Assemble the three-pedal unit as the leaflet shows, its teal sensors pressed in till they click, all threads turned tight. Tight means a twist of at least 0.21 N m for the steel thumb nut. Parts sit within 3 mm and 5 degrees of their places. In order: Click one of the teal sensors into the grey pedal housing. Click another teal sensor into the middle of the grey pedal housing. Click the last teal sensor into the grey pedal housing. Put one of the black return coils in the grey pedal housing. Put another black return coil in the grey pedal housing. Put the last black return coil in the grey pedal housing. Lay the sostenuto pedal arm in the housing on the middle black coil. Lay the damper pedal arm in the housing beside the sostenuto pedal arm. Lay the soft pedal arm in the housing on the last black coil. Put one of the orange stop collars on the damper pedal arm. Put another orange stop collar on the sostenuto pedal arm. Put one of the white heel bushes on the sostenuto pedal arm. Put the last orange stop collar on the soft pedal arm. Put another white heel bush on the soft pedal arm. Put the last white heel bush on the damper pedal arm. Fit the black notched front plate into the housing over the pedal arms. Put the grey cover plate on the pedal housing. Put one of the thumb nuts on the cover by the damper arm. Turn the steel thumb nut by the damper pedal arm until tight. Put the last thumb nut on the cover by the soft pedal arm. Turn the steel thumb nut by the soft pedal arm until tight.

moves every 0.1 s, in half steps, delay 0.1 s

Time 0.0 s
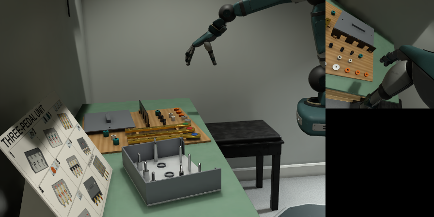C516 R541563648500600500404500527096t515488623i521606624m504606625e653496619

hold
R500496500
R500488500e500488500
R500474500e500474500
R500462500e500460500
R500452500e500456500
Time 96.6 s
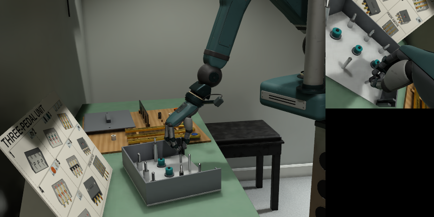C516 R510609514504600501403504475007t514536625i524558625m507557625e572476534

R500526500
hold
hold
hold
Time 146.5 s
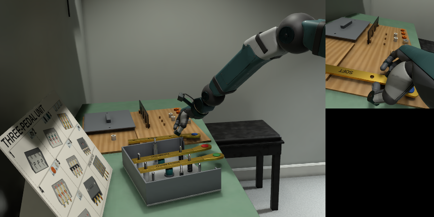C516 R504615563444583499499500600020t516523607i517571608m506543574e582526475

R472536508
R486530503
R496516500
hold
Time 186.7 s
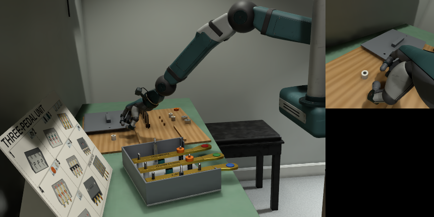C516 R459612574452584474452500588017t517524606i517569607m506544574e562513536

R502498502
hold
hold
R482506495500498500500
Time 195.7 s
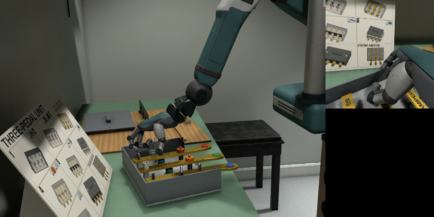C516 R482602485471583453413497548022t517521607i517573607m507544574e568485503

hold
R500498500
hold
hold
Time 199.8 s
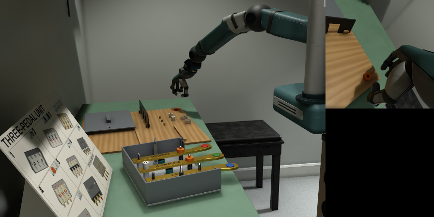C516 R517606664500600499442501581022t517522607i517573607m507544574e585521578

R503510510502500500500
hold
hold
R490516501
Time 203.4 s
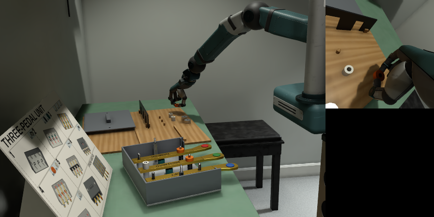C516 R514613645499600501435499576009t518530607i518563608m507544564e582506570

R504492379498486498500
R502492380498486498500
R502492378498486500500
R502492378498486500500
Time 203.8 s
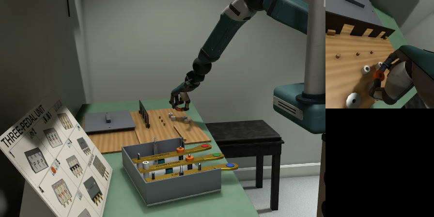C516 R515611621500600501428499569009t518530607i518563608m507545563e582493560

R502492378498484498500
R500492380498482498500
R500492378498482498500
R500494378498482500500
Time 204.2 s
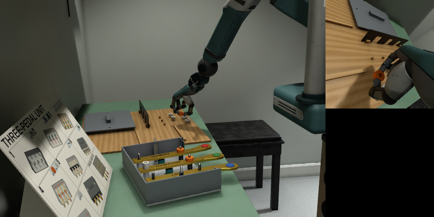C516 R516609600500600501421499562009t518530607i518563608m507545563e582485552

R500492378498480500500
R502492378500480500500
R502492378500478500500
R502492378498478500500
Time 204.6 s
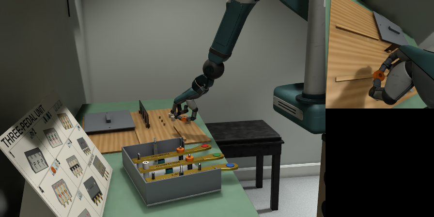C516 R517608573499600501413499549009t518530607i518563608m507545563e582477539

R500492378498476498500
R500492376498474498500
R500492376498474500500
R502492376498474500500
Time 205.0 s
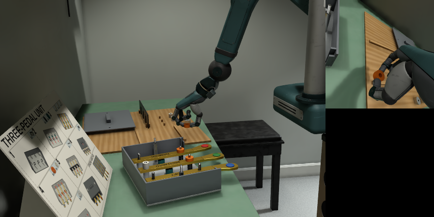C516 R518606552500600501407500536009t518530607i518563608m507545563e582474531

R502492376498472500500
R502492374498472500500
R502492374498472500500
R502492374498470500500
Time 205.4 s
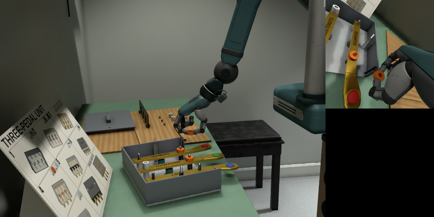C516 R519604528499600500402499517009t518530607i518563608m507545563e582471520

R504492373500470500500
R502490374500470500500
R502492374498470500500
R502494376498472498500
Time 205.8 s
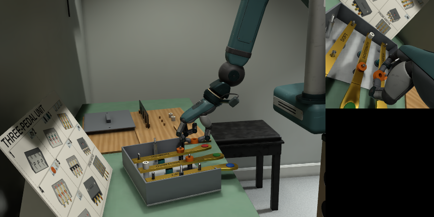C516 R520603504499600501400499496009t518530607i518563608m507545563e584469509

R503508396498476498500
R503526424498482500500
R501528456
R499514478498496500500
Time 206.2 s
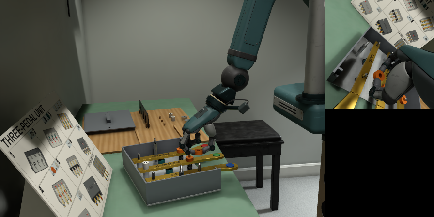C516 R521605483500600500402500479009t518530607i518563608m507545563e582472499

R499502492
hold
hold
R502504498
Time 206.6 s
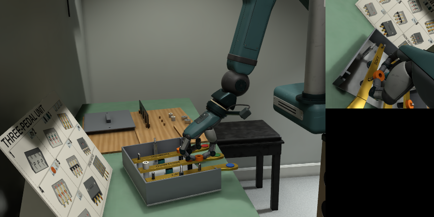C516 R521606481500600500402500478009t518530607i518563608m507545563e581472499

R506510496500498502500
R504518496
R502526498
R500528500
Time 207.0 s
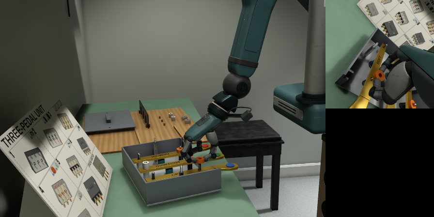C516 R521608481499600500403499477009t518530607i518563608m507545563e580474498

R502526500
R502518500
hold
hold
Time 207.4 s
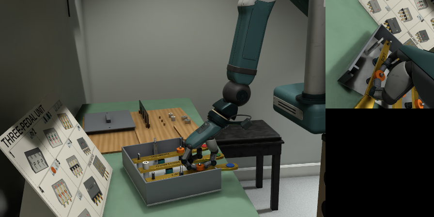C516 R521613481499600500403499477009t517530606i518563608m507545563e576477497

hold
Rt500501499i501496498
Rt500501500i500499500
Rt500498500i500501500
R500500500t500496500i500504500
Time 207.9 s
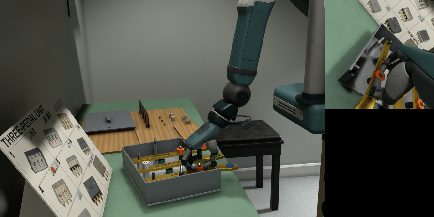C516 R521613481499600500403499477009t517530606i518564608m507545563e576477497

Rt499493500i499507499m500500501
Rt499493501i499507499m500499505
Rt500497500i499504500m500498507
Rm500499507
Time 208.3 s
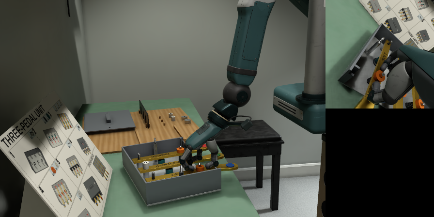C516 R521613481499600500403499477020t516523607i517571608m507544566e576477497

Rm500500506
Ri500499500
Rm500500503
hold
hold
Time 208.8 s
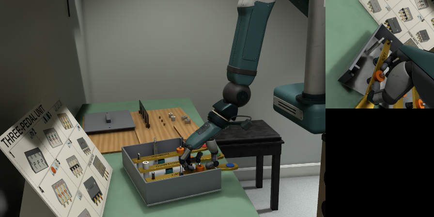C516 R521613481499600500403499477019t517523606i517570608m507543574e576477497

R500478500
R500458500
R500448500
R502456500
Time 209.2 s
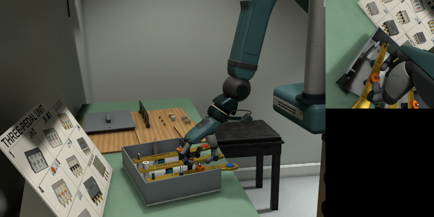C516 R521607481499600500403499477019t517523606i517570608m507543574e581473498

R500472500
hold
hold
hold
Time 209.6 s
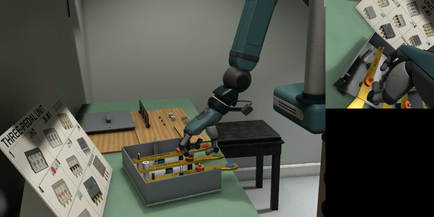C516 R521603481499600500403499477019t517523606i517570608m507543574e584470499

Rt500500501i500501502
Rt501495508i499508510
Rt502483516i498521516
Rt500472516i499528513
Rt499471508i500522506
Rt498482501
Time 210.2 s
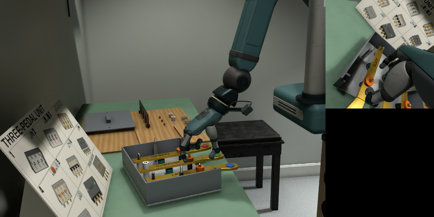C516 R521603481499600500403499477045t519507622i515592624m507543574e584470499

Rt497492499i500506499
Rt498496499
hold
Rt500499500
R501490510500502500500t500516501i500489501
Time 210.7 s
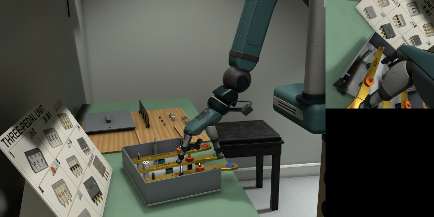C516 R521603481499600500403499477071t515488623i515605624m507543574e584470499

R500472530498510500500i500489502
R498468558496520498500t500512501i500486501
R498480584494530498500t500506500i500488500
R497496600492536499500t500502499i500489500
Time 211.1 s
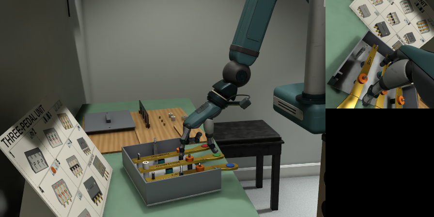C516 R521599488499600498401499487049t515503627i515591626m507543574e587467504

R497500608492538501500t500501498i500489500
R497502610494536500500t500508499i500488500
R497502612494536500500t500510500i500488500
R497502612492538501500t500511500i500494500
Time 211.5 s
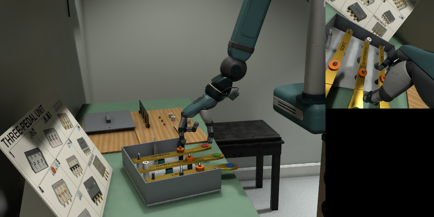C516 R520599506499600493400499510040t515506625i515579626m507543574e587467511

R497500614492538503500t500511500i500495500
R500502616494538502500t500510500
R500502618494538502500t500499500i500497500
R500502620494538504500t501503499i501493498m500500499
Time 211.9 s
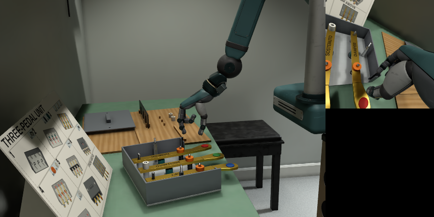C516 R519599530495599488408500539021t515521625i515570626m507543574e587468522

R500502622494538504500t500501500i500498500m499500500
R500502622494538504500t500507499i500496499m500500499
R500502622494536504500t500508499i500495499m500500497
R500502622494536506500t500501500i500501500m500500501
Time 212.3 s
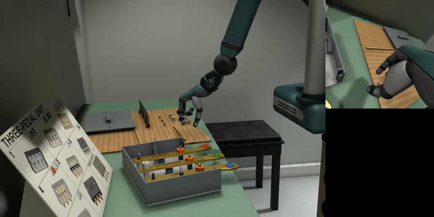C516 R518599553488598484421500561016t515523624i516566625m506543573e587471532

R502502622494534506500t500500501i500504501
R502502622496532506500t500498501
R502502622497532508500
R502502622497532508500
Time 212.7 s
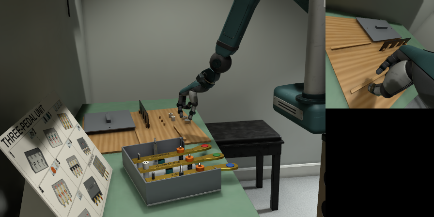C516 R518600574481597484435500576016t515524624i516568625m506543574e587473540

R502502620497530508500
R502502620497528508500
R502502620497526508500
R502502620497526508500
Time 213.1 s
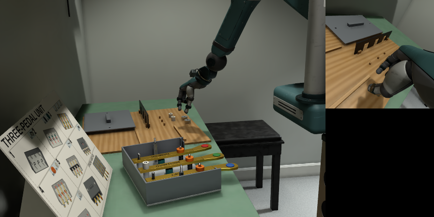C516 R517600598473595485453500588017t515524625i516569625m506543575e587479550

R502502618499524508500
R502504618499524508500
R502504616499522508500
R503514600499520508500
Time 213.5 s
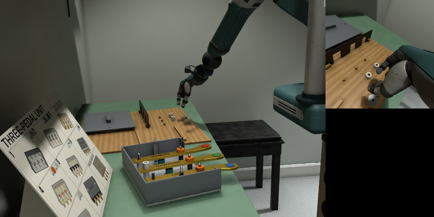C516 R516600621465593488469500595017t515524625i516569625m506543575e587486559

R503530574500514506500
R503532544500508504500
R501520520
hold
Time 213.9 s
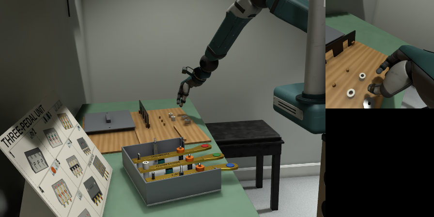C516 R515606637460591491479501598017t515524625i516569625m506543575e586496567

hold
hold
R502500500
R492504501
R476514502500496500500
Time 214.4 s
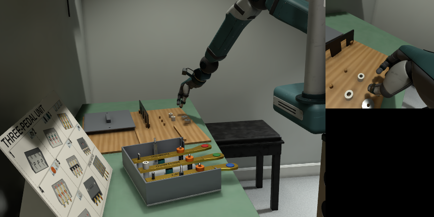C516 R516606638460591491479500598017t515524625i516569625m506543575e586496567

R460526505
R454534505500494500500
R460538503
R476540502
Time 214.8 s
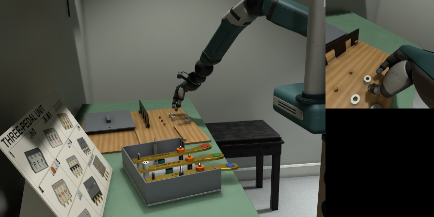C516 R509610638461591490477501597017t515524625i516569625m506543575e582503568

R490532501
R498518500502500502500
hold
hold
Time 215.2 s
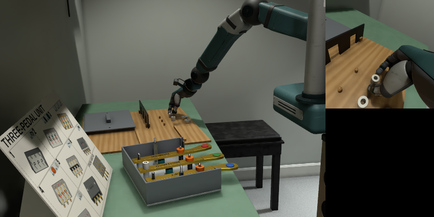C516 R506617638460591490476500597017t515524625i516569625m506543575e580509570

Rt500507500i499495500
hold
Ri500495500
Rt500505500i501494500
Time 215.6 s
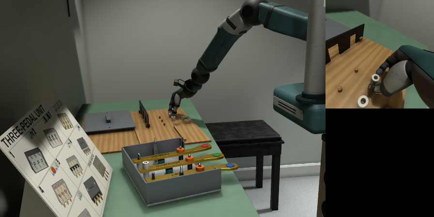C516 R506617638460591490476500597011t515529625i515566626m506543575e580509570

Rt500505500i501494500
Rt500505500i501494500
Rt500503499i500496499m500500499
R500500500t501507497i501493497m500500498
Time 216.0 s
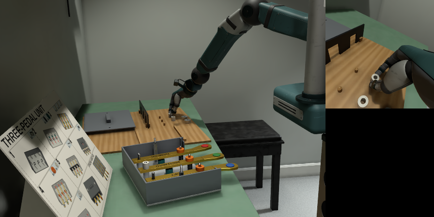C516 R506617638460591490476500597005t515532625i516561626m506543575e580509570

Rt501511496i502489496m500500497
Rm500500497
Ri501490497m500500497
Rm500500497
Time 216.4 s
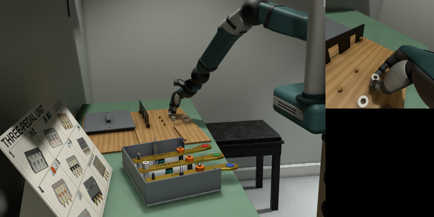C516 R506617638460591490476500597004t516533624i516560625m506543571e580509570

Rm500500497
hold
Rm500500497
R500486500
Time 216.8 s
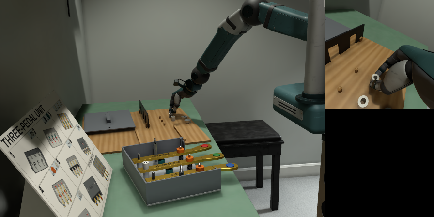C516 R506617638460591490476500597004t516533624i516560625m506543568e580509570

R500462500m500500497
R499442482500498500500
R495434454500494500500m500500497
R491444422500490498500
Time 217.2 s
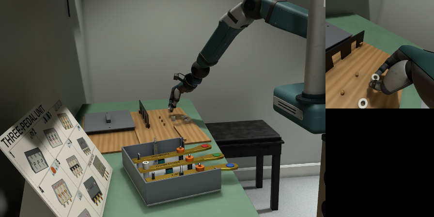C516 R505607635460591490474499597004t516533624i516560625m506544565e581500566

R487464401500486498500
R489482390500486500500m500501499
R487490387500484500500
R486490385498484500500
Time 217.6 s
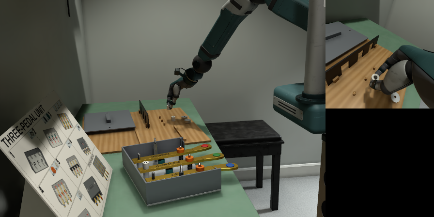C516 R504602614461591486465499594004t516533624i516560625m507544563e581489557

R484492385498482498500
R484492383498482500500
R484492383500482500500
R486490385500482500500
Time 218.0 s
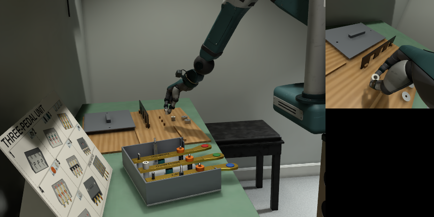C516 R502600593463591482455499589004t516533624i516560625m507545563e581484549

R486490385500480500500
R484492383498480500500
R484492383498480500500
R484492383498478498500
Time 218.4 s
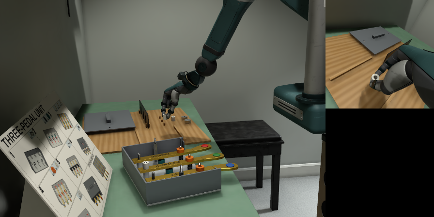C516 R499598568466591477442499581004t516533624i516560625m507545563e580478537

R486490385500478500500
R486490385500478500500
R484490383500478500500
R484492383498478500500
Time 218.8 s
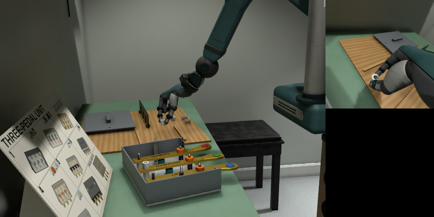C516 R497596548470591473431499573004t516533624i516560625m507545563e580476530

R486490383498476500500
R486490383500476500500
R486492383500476500500
R486492383498476500500
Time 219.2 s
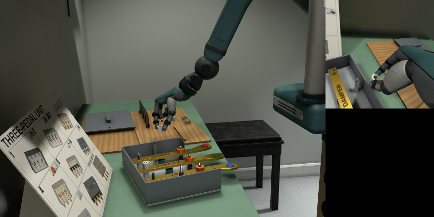C516 R495595525475591468420499560004t516533624i516560625m507545563e579474521

R486490383498478500500
R488490383498478500500
R488490381500476500500
R488492381500476500500
